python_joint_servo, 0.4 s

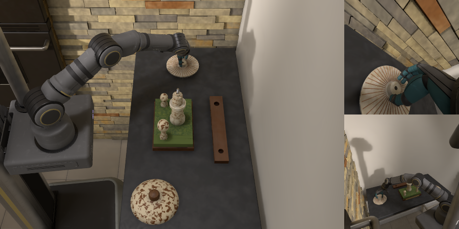R joints -28 57 3 61 34 34 -59, 552 364 38, 0 0 -100, 43 90 0, 38, tips 13 14 105, 20 64 105, 5 64 105. Torso joints 531. Base. Camera 383 -779 1134, 7 61 -79, 99 -11 0
arm.servo_j([-0.495, 1.001, 0.045, 1.072, 0.589, 0.597, -1.027])
arm.gripper.move(0.038)
arm.move_thumb(0.013, 0.014, 0.105)
arm.move_index(0.020, 0.064, 0.105)
arm.move_middle(0.005, 0.064, 0.105)
torso.move(0.531)
base.move(0.000, 0.000, 0.000)

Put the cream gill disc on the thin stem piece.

arm.servo_j([-0.509, 1.026, 0.022, 1.069, 0.630, 0.584, -1.058])
arm.gripper.move(0.024)
arm.move_thumb(0.013, 0.021, 0.105)
arm.move_index(0.020, 0.056, 0.105)
arm.move_middle(0.005, 0.056, 0.105)
